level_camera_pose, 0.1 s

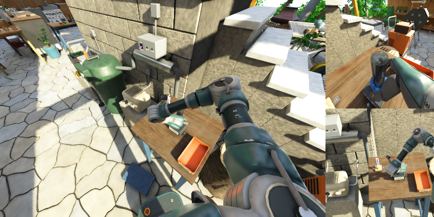R 100 576 411, 21 83 52, 93 -1 -36, 70, tips 15 4 125, 23 89 126, 7 90 126, -10 40 66, -21 39 60. Base. Camera 688, 0 75 66, 100 0 0
R525644353521583552593499464070t500500500i500500500m500500500r500500500l500500500 B500500500

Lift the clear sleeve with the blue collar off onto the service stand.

R525642353538583542575499434070
